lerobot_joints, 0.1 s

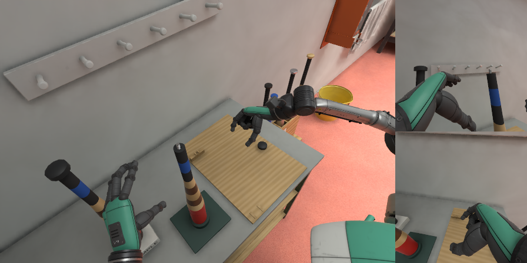R joints 139 65 -96 107 -82 63 -115, 566 -175 292, 7 54 -84, 99 -14 0, 43, tips 15 7 125, 15 86 126, 6 44 74, -10 41 66, -22 39 59. L joints 80 75 -31 124 70 -31 60, 541 161 413, 55 -71 -44, -66 -5 -75, 96, tips 15 12 123, 21 -106 124, 4 -106 125, -13 -107 122, -28 -104 102. Torso joints 143. Base. Camera 265 175 839, 57 -35 -75, -63 -77 -11
{"right_j1.pos": 139.5, "right_j2.pos": 65.4, "right_j3.pos": -96.4, "right_j4.pos": 107.1, "right_j5.pos": -81.9, "right_j6.pos": 63.0, "right_j7.pos": -115.2, "right_grip.pos": 44, "right_thumb_x.pos": 14.9, "right_thumb_y.pos": 7.1, "right_thumb_z.pos": 124.5, "right_index_x.pos": 14.7, "right_index_y.pos": 85.8, "right_index_z.pos": 125.6, "right_middle_x.pos": 6.2, "right_middle_y.pos": 43.8, "right_middle_z.pos": 74.2, "right_ring_x.pos": -10.2, "right_ring_y.pos": 40.6, "right_ring_z.pos": 66.0, "right_little_x.pos": -21.6, "right_little_y.pos": 39.5, "right_little_z.pos": 59.4, "left_j1.pos": 80.2, "left_j2.pos": 75.2, "left_j3.pos": -31.1, "left_j4.pos": 124.4, "left_j5.pos": 69.9, "left_j6.pos": -30.7, "left_j7.pos": 60.1, "left_grip.pos": 100, "left_thumb_x.pos": 15.0, "left_thumb_y.pos": 12.0, "left_thumb_z.pos": 123.1, "left_index_x.pos": 21.1, "left_index_y.pos": -105.7, "left_index_z.pos": 124.2, "left_middle_x.pos": 4.0, "left_middle_y.pos": -106.2, "left_middle_z.pos": 125.3, "left_ring_x.pos": -12.6, "left_ring_y.pos": -106.9, "left_ring_z.pos": 121.5, "left_little_x.pos": -28.2, "left_little_y.pos": -104.4, "left_little_z.pos": 102.2, "t1.pos": 142.8, "forward.pos": 0.0, "left.pos": 0.0, "turn_left.pos": 0.0}

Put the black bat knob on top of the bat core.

{"right_j1.pos": 135.4, "right_j2.pos": 71.3, "right_j3.pos": -98.0, "right_j4.pos": 109.3, "right_j5.pos": -85.0, "right_j6.pos": 60.0, "right_j7.pos": -117.7, "right_grip.pos": 44, "right_thumb_x.pos": 14.7, "right_thumb_y.pos": 7.0, "right_thumb_z.pos": 124.4, "right_index_x.pos": 14.6, "right_index_y.pos": 85.5, "right_index_z.pos": 125.7, "right_middle_x.pos": 6.3, "right_middle_y.pos": 43.9, "right_middle_z.pos": 73.4, "right_ring_x.pos": -10.2, "right_ring_y.pos": 40.6, "right_ring_z.pos": 66.2, "right_little_x.pos": -21.4, "right_little_y.pos": 39.5, "right_little_z.pos": 59.6, "left_j1.pos": 80.2, "left_j2.pos": 75.2, "left_j3.pos": -31.1, "left_j4.pos": 124.4, "left_j5.pos": 69.8, "left_j6.pos": -30.7, "left_j7.pos": 60.1, "left_grip.pos": 100, "left_thumb_x.pos": 15.0, "left_thumb_y.pos": 12.0, "left_thumb_z.pos": 123.1, "left_index_x.pos": 21.1, "left_index_y.pos": -105.6, "left_index_z.pos": 124.2, "left_middle_x.pos": 4.0, "left_middle_y.pos": -106.2, "left_middle_z.pos": 125.3, "left_ring_x.pos": -12.6, "left_ring_y.pos": -106.9, "left_ring_z.pos": 121.5, "left_little_x.pos": -28.2, "left_little_y.pos": -104.4, "left_little_z.pos": 102.2, "t1.pos": 142.7, "forward.pos": 0.0, "left.pos": 0.0, "turn_left.pos": 0.0}
